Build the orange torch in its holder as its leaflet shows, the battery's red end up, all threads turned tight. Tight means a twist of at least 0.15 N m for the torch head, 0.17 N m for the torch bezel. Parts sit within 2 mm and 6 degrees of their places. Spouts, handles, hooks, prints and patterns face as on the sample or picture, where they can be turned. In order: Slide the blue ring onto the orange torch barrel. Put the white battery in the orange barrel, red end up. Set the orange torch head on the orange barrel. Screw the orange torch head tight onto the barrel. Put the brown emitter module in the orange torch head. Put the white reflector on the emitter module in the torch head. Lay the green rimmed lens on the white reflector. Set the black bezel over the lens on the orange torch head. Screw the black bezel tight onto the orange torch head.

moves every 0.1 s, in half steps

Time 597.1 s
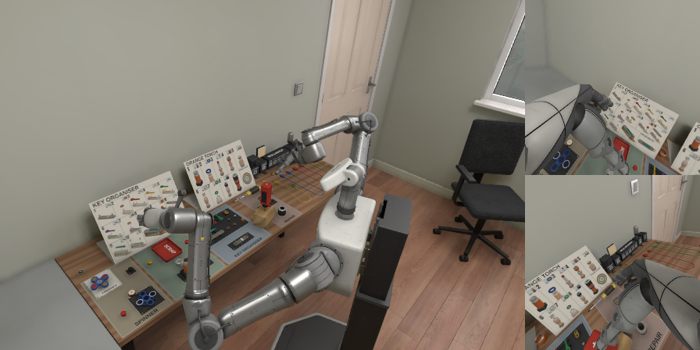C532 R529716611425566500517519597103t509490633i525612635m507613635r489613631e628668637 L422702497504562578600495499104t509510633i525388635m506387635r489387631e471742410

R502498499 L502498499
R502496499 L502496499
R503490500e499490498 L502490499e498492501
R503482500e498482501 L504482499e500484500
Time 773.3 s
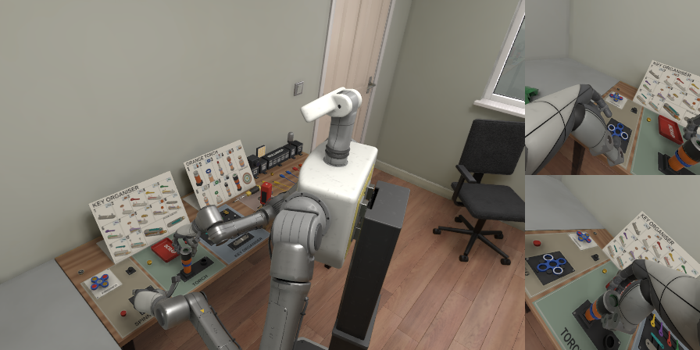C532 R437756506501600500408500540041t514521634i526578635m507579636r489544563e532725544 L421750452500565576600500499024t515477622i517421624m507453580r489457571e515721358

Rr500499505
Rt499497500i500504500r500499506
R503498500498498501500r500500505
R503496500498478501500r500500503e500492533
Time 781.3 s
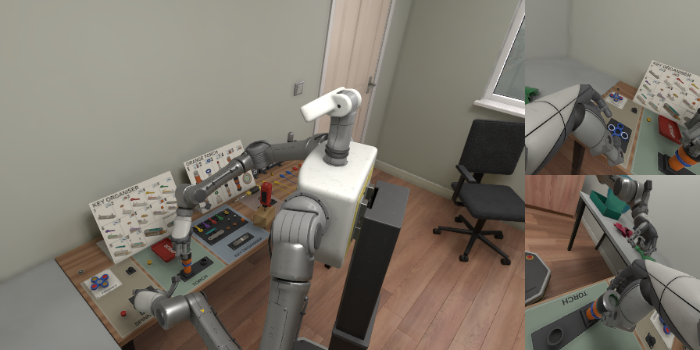C532 R437756507501600502476502403036t514525634i526577635m507577635r489544568e507682578 L421750452500565576600500499024t515477622i517421624m507453580r489457571e515720357

R503498498497604502500t501518496r500500497e584584526
R503498498498606504500t501518496r500500497
R503498498498608504500t501518496r500501497
R503498498498608504500t501518496r500501497
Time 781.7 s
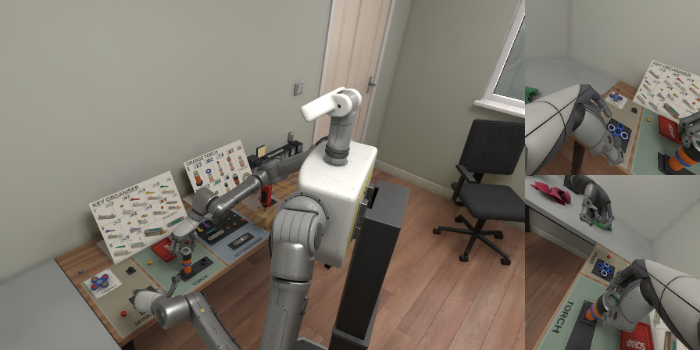C532 R437756506501600500415501448035t514525634i526576635m507576635r489544564e524701578 L421750452501565576600500499024t515477622i517421624m507453580r489457571e515720357

R502498499501610504500t501518496r500501497
R502498499502612503500t501518496
R502498499501610502500t501518496r500501498e505564387
R502498499503598500500t501518496e488536400
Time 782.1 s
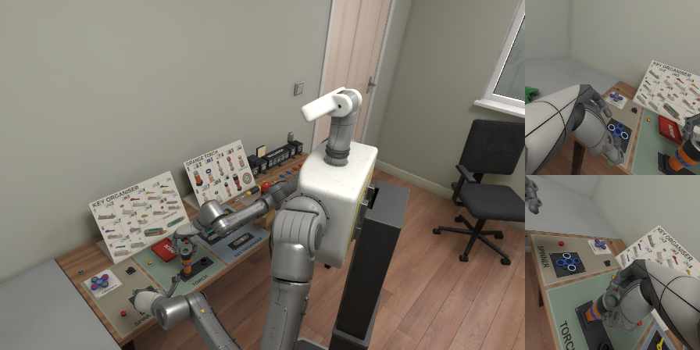C532 R437756506501600498403501524035t514524634i526576635m507576635r489545561e531720558 L421750452500565576600500499024t515477622i517421624m507453580r489457571e515721357

R502498499504580502500t501518496m500491498r500501499
R503496500504554502500t500508498i499495499m500496499
R503498500503528500500t500499500i500501500m500500499r500499501
R503498500m500501500r500499501
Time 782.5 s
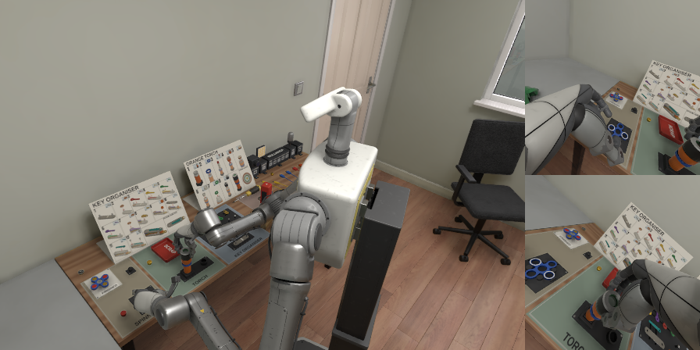C532 R437756506500600500416500554038t514523634i526577636m507577635r489545561e529723545 L421750452500565576600500499024t515477622i517421624m507453580r489457571e515721358

Ri500501500m500501500
Rt500500499i500501500m500501500
Rt500499500i500502500m500502500
Rt499495500i500505500m500505500r500500501
Rt499494500i500506500m500506500r500499505
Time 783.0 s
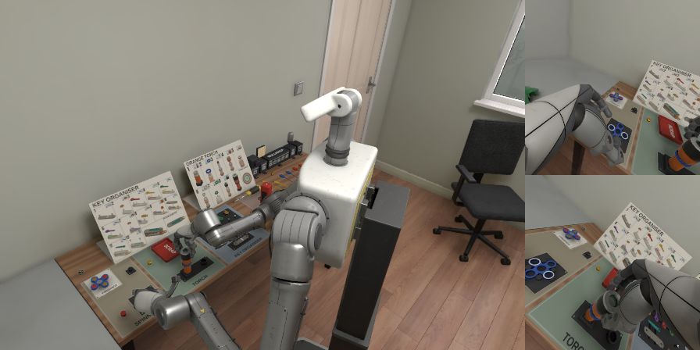C532 R437756506500600500416500554043t514521634i526580636m507580635r489545561e529723544 L421750452500565576600500499024t515477622i517421624m507453580r489457571e515720358

Rt499496500r500499506
Rr500499506
R503498500498496501500r500499505
R503498500498474501500i499500500
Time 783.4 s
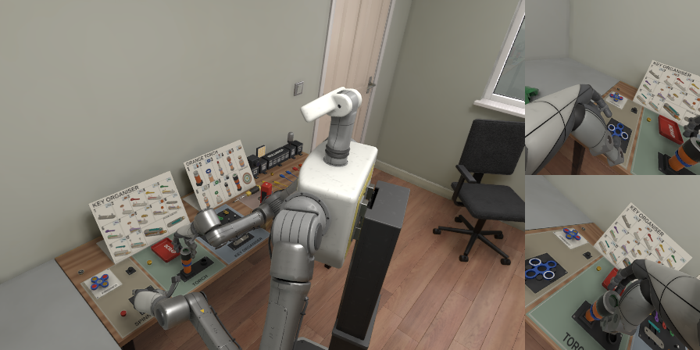C532 R437756506500600500415500553052t513516634i526584636m507584635r489544569e529723544 L421750452500565576600500499024t515477622i517421624m507453580r489457571e515720358

R502498503500448500500r500500502e506484566
R502498503500420500500r500500501
R502498503500402500500r500500501
R504496502498396501500e491434611
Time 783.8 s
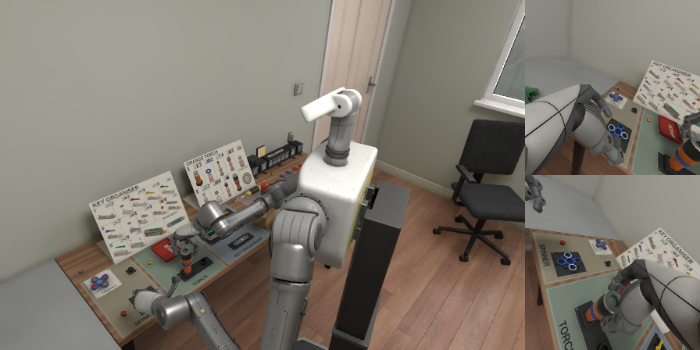C532 R437756506500600501400500503052t513516634i525584636m507585635r489543571e530717561 L421750452500565576600500499024t515477622i517421624m507453580r489457571e515721358

R504494502497396500500
R504496502497394500500
R501496502497394500500
R502494503497398500500
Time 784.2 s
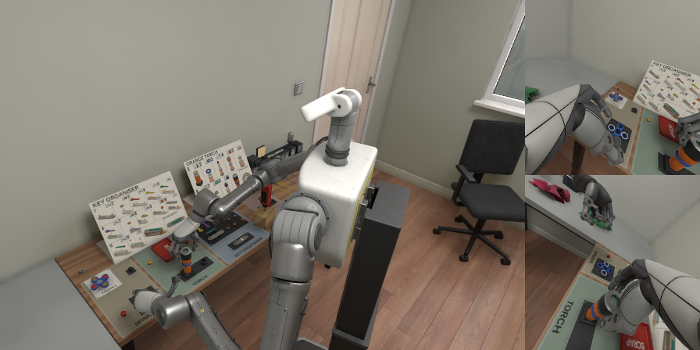C532 R438757506500600501426501433052t513516634i525584636m507585635r489543571e522697580 L421750452500565576600500499024t515477622i517421624m507453580r489457571e515721357

R501494504497400500500e420384514
R499494506499402498500
R500494503499400498500
R503492498499396498500
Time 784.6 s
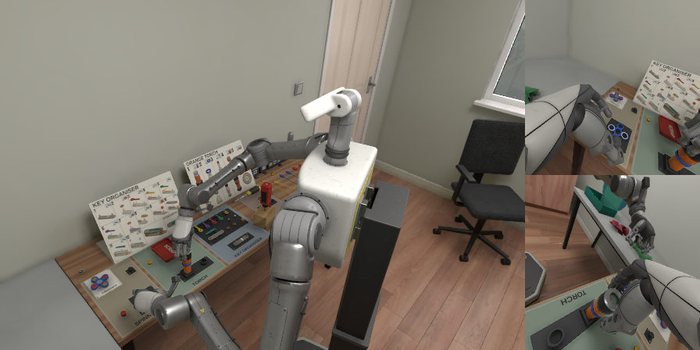C532 R437757507499600501489501401052t513516634i525584636m507585635r489543571e506679578 L421750452500565576600500499024t515477622i517421624m507453580r489457571e515721357

R505492496498396497500
R503494498499394498500
R502496499499396498500
R503496498502410499500
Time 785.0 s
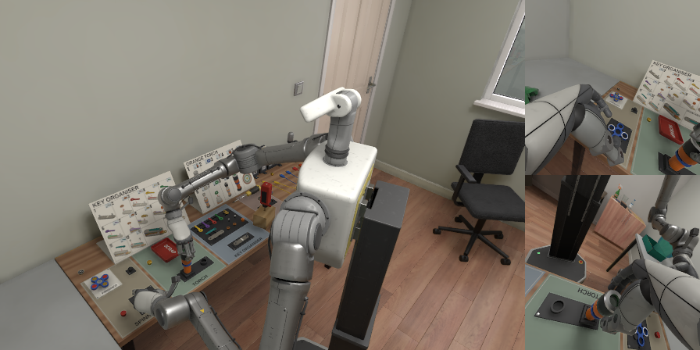C532 R437756507499600499561500421052t513516634i525584636m507585635r489543571e494678559 L421750452500565576600500499024t515477622i517421624m507453580r489457571e515721357

R504496499502430499500t500502500i500498500m500498500
R504496502502460499500t501505500i500495500m500495500
R504496502502490499500t501505500i500495500m500495500
R504496502503522500500t501505500i500495500m500495500e503496513
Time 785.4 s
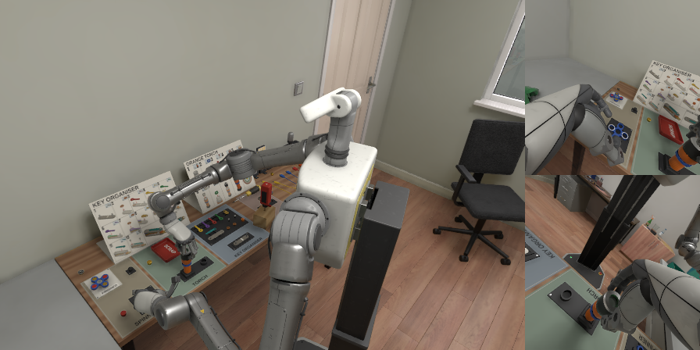C532 R437756506500600499583500444044t514520634i525580636m507580635r489543571e490676549 L421750452500565576600500499024t515477622i517421624m507453580r489457571e515721357

R503498500502548499500t501504500i500494500m500495500
R504498502500574500500t500499500i500494500m500495500
R504498502498594501500i500497500m500500499e548512600
R504498502498602501500t501507499i500498499m500497499r500500499
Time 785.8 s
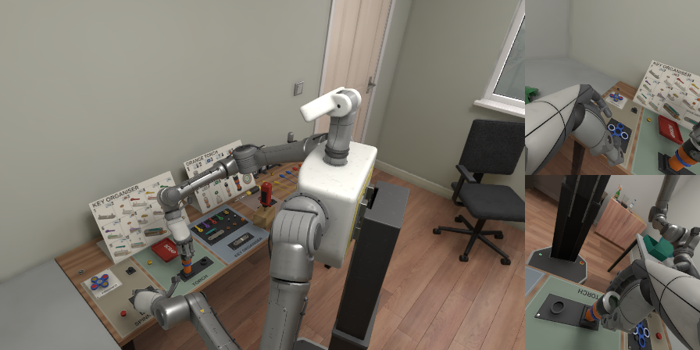C532 R437756506500600501546501411039t514520634i526575636m507577635r489543571e496677564 L421750452500565576600500499024t515477622i517421624m507453580r489457571e515721357

R504500502498604501500t501515497i499495498m499494498r500500497
R501500502498602501500t502520496i499492498m499491498
R503500500498600501500t501518496i499491498m499490497r500500497e562524563
R504498499497600502500t501517496i499490498r500500497e575564540
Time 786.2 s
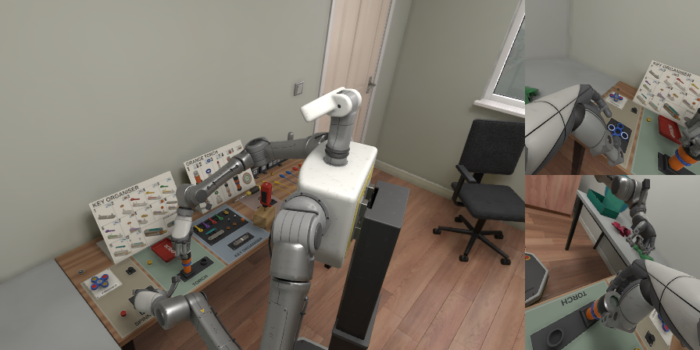C532 R437756507501600502474502403035t514524634i525575635m506577635r489543568e508680580 L421750452500565576600500499024t515477622i517421624m507453580r489457571e515721357

R505498496497600502500t501517496m500490497r500500497
R503498498498600504500t501517496i499491498r500500497e579612484
R502498499498602504500t501517496r500501497
R502498499500604503500t500517496r500501497
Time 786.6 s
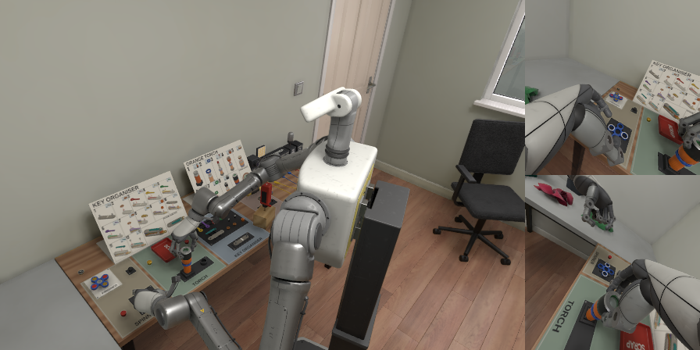C532 R437756506501600500416501445035t514524634i526574635m507577635r489544564e524701578 L421750452500565576600500499024t515477622i517421624m507453580r489457571e515721357

R500498500501606502500t500517496r500501497
R500498500501606502500t500517496r500501498
R501498502501604502500t500517496e503558396
R503498500502592503500t500517496r500502499e487532411
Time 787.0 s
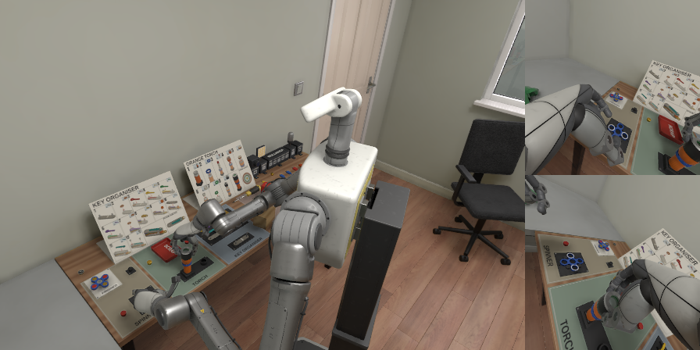C532 R437756506501600498402501518035t514524634i526574635m507577635r489545561e530719559 L421750452500565576600500499024t515477622i517421624m507453580r489457571e515721357

R503498500504574502500t500516497i499492498m500491497
R501496502503548500500t500507499i499496499m500496499r499500500
R503496500503524500500t500499500i500501500m499500500r500499501
R504498502501508502500m500501500
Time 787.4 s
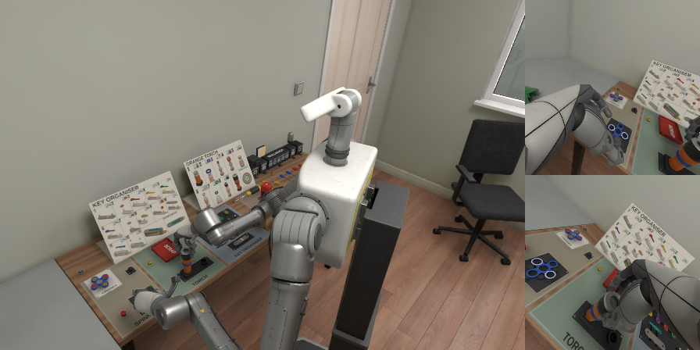C532 R437756506500600499415500553037t514523634i526575635m507577635r489546561e527722547 L421750452500565576600500499024t515477622i517421624m507453580r489457571e515721358

Ri500501500
Rt500499500i500501500m500501500
Ri500502500m500502500
Rt499495500i500507500m500505500r500499501
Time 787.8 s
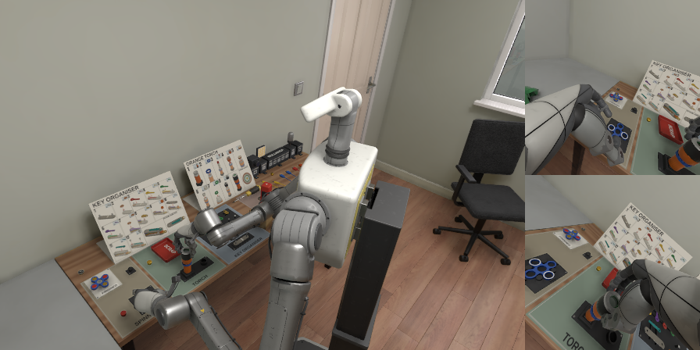C532 R437756506499600500416500554041t514521634i526577635m507579635r489545561e528722547 L421750452500565576600500499024t515477622i517421624m507453580r489457571e515721358

Rt499495500i500508500m500505500r500498505
Rt499497500r500498507
R503498500500498500500i500502500r500499506
R503498500500478500500r500500505
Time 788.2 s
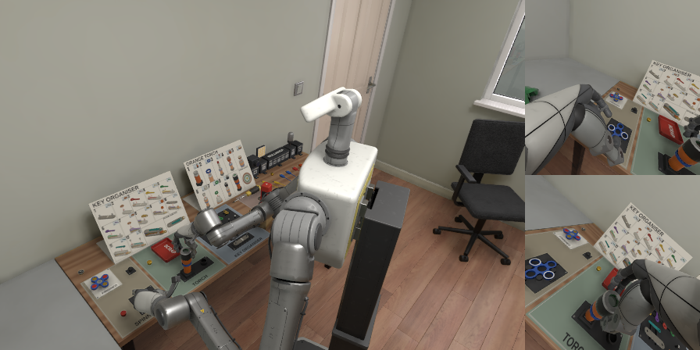C532 R437756506500600500416500554051t513517634i526585635m507584635r489543568e528722547 L421750452500565576600500499024t515477622i517421624m507453580r489457571e515721358

R503496500502450499500e502480557
R501496502502422499500
R502498503499402498500e501448608
R504498502497390500500
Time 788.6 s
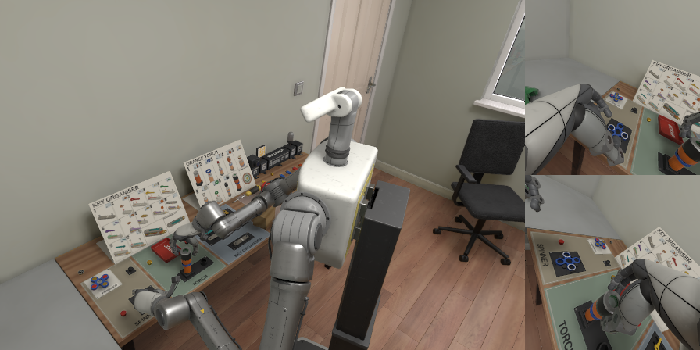C532 R437756506501600502400501505051t513517634i526585635m507584635r489543571e528715563 L421750452500565576600500499024t515477622i517421624m507453580r489457571e515721358

R504496502497388500500
R503496500497388500500
R503496500496390498500
R502496503496394498500
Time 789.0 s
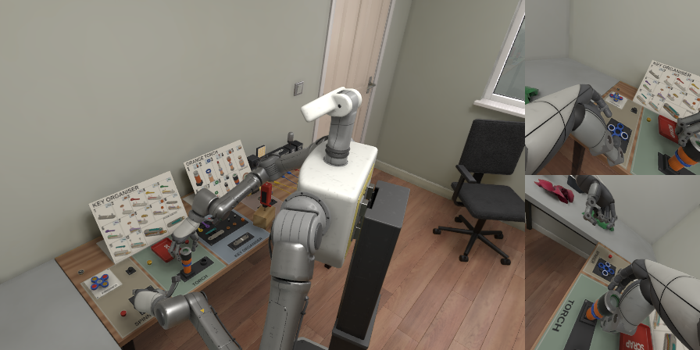C532 R438757506500600502428502430051t513517634i526585635m507584635r489543571e520694581 L421750452500565576600500499024t515477622i517421624m507453580r489457571e515721357

R499494506496402498500
R499492506499404498500
R501492502499402498500
R505492496496398498500
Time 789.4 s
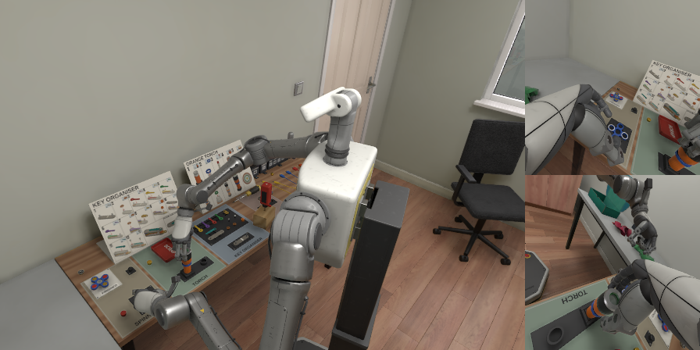C532 R437757507499600502492502400051t513517634i526585635m507584635r489543571e505677578 L421750452500565576600500499024t515477622i517421624m507453580r489457571e515721357

R503494495498392497500
R503496498499388496500
R502494499500388497500
R503494498500398497500
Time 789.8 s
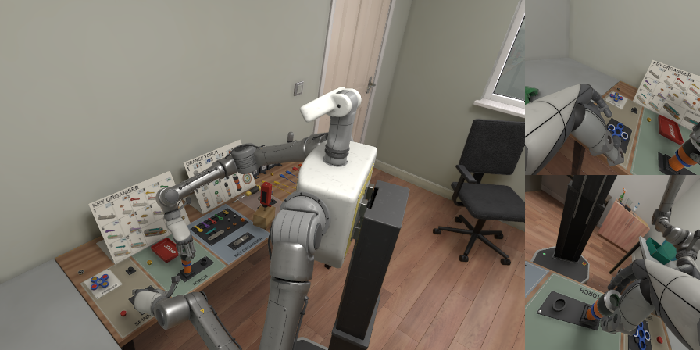C532 R437756507499600500566500425051t513517634i526585635m507584635r489543571e492676556 L421750452500565576600500499024t515477622i517421624m507453580r489457571e515721357

R504496499502414499500
R506496501502442499500t500503500i500497500m500497500
R506496501502474499500t501505500i500495500m500495500
R504496502502506499500i500495500m500495500e495492491
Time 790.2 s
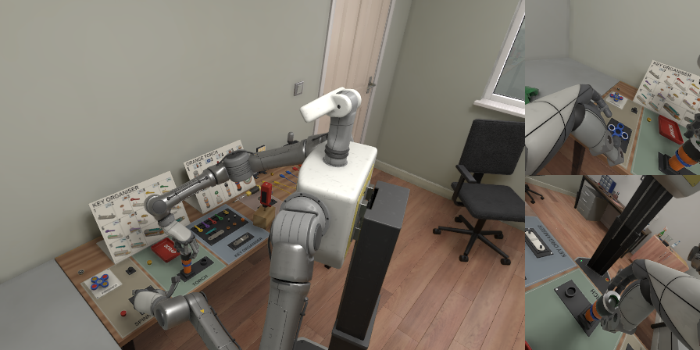C532 R437756506500600500591500459046t513519634i526582635m507582635r489543571e487675542 L421750452500565576600500499024t515477622i517421624m507453580r489457571e515721358

R504498502503538500500t501504500i500495500m500495500
R503498500501568502500t501504500i500495500m500495500
R506500501498594501500i500495500m500499500e539514602
R504498502498610501500t500501500i499499500m500499500
